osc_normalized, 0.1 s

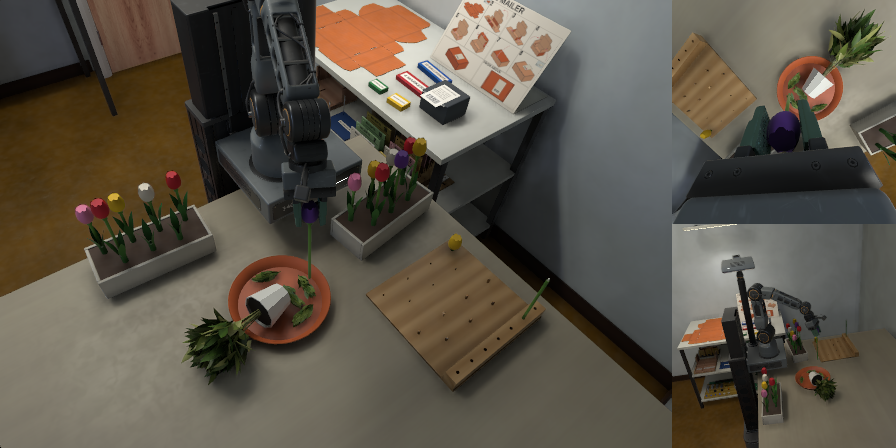R 402 -134 356, 33 -18 -93, -48 -88 -1, 34. Base. Camera 895 -476 1058, -49 41 -77, 59 81 5

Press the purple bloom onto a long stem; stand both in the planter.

[-0.116, -0.087, 0.017, 0.001, 0.000, -0.011, 0.40, 0.000, 0.000, 0.000]
